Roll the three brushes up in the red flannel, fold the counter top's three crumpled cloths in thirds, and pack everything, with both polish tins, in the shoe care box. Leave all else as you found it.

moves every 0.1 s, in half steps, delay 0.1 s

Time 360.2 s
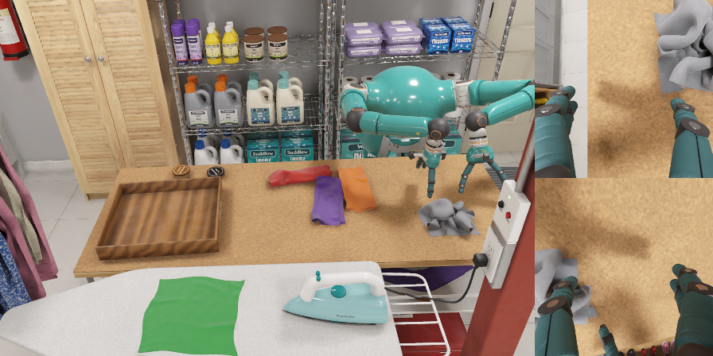C536 R627763594500599515504485599126t500425646i512574646m488574646e568717631 L673764581512588455402519510126t500575645i512426646m488426647e733701640

R500530488 L497528484
R500526488 L495524485
R500520488e506504499 L495518485e488502492
R498518488 L497514484
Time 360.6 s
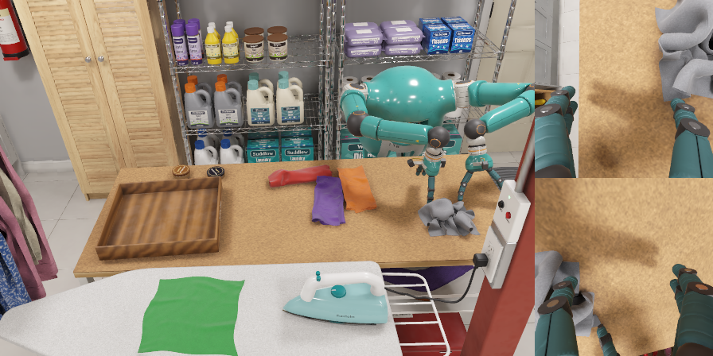C536 R627768592500599515504485599126t500425646i512574646m488574646e570720631 L672769578512588455402519510126t500575645i512426646m488426647e731703637

R498514488 L494508483
R500512490 L495508485
R501506494 L496504489
hold
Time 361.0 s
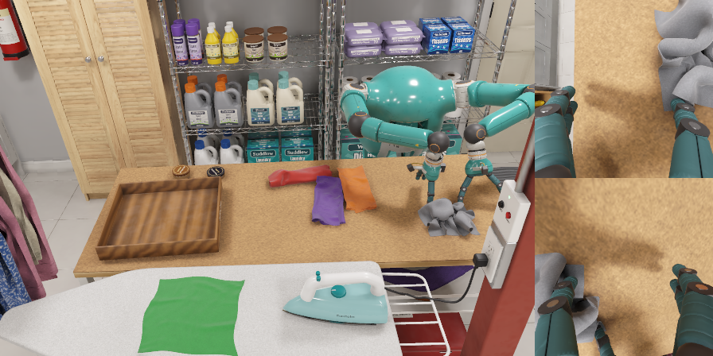C536 R627770590500599515504485599126t500425646i512574646m488574646e571721631 L671770575512588455402519510126t500575645i512426646m488426647e729704636

hold
R500500500
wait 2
R500504500 L502502498
R500508500 L501506496
R500510498 L499510496
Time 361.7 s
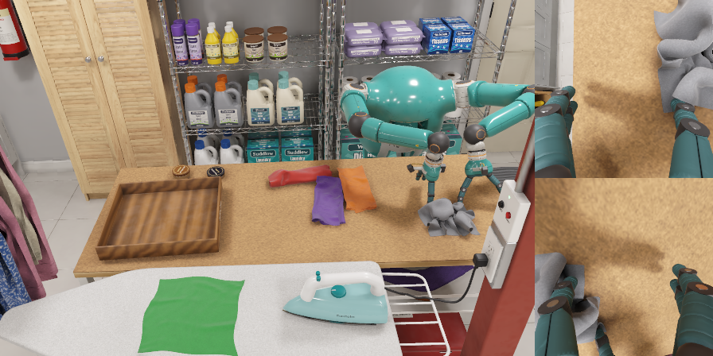C536 R627771590500599515504485599126t500425646i512574646m488574646e571721631 L671771575512588455402518510126t500575645i512426646m488426647e729705636

R498508500 L500508498
R493506508 L505508503500500498500
R487506515 L510508508
R482504522 L513508512
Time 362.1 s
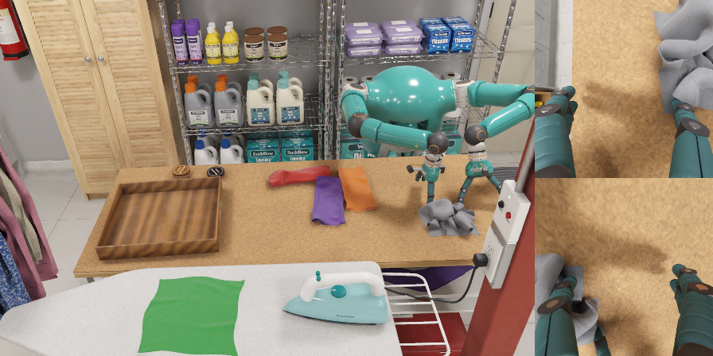C536 R626772591501599514504486599126t500423645i512574646m488574646e568722631 L671771575511588454402518510126t500576645i512426646m488426647e730705636

R481504524 L515506515t500498501
R483504524 L517506515t500497501
R485504524t500504502 L515506515
R483504524 L515506515t500496502
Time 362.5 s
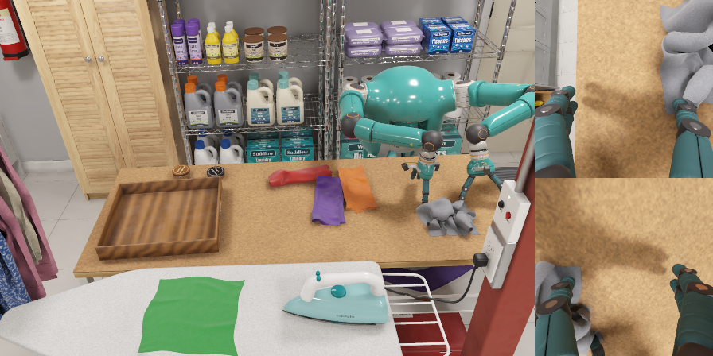C536 R622772596501599514504486599126t500422644i512574646m488574646e561722632 L674771578511588454402518510126t500578644i512426646m488426647e733705638

R483502524t500505502 L515506515t500495502
R485502524t500506502 L515506515
R485504524t500506502e475498507 L515506515t500494502
R485504524t500505502e477496507 L516506517
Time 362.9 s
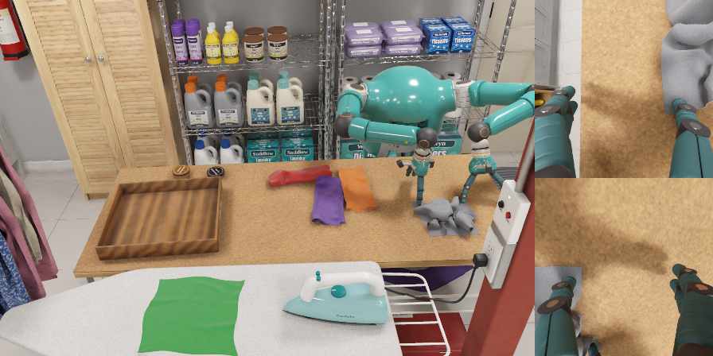C536 R620772600501599514504486599126t500424645i512574646m488574646e556721633 L676771580511588454402518510126t500577645i512426646m488426647e736705640

R483504524e477498507 L516506517t500495502
R485504524 L516506517
R485504524 L515506515
R485504524 L516506517
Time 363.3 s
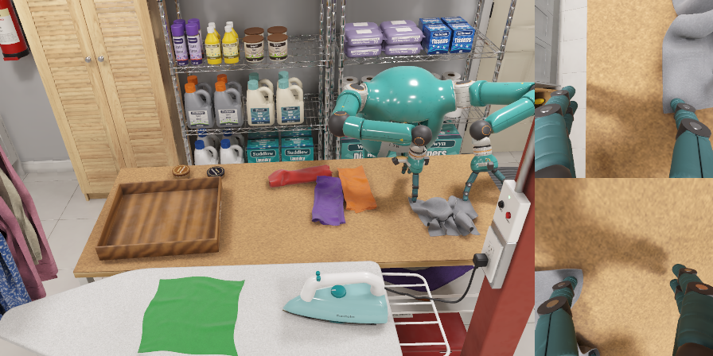C536 R616772606501599514504486599126t500425645i512574646m488574646e551721635 L679771584511588454402517510126t500575645i512426646m488426647e739705642

R483504524 L516506517t500496502
R483504526 L516506517
R485504526 L516506517
R485504526 L516506519
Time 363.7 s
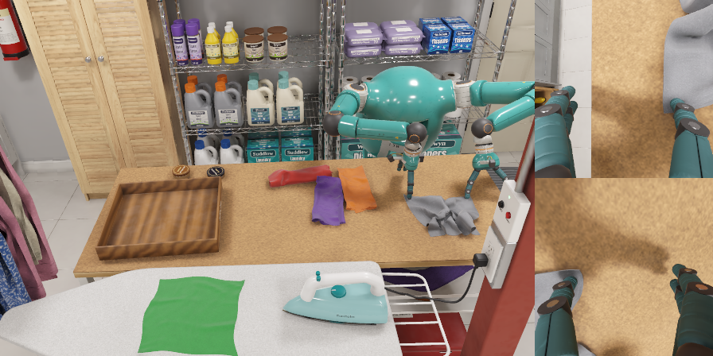C536 R613772611501599514504486599126t500425645i512574646m488574646e546721637 L682771587511588454402517510126t500575646i512426646m488426647e742705645

R486504523 L516506517
R491504514 L511508512
hold
hold
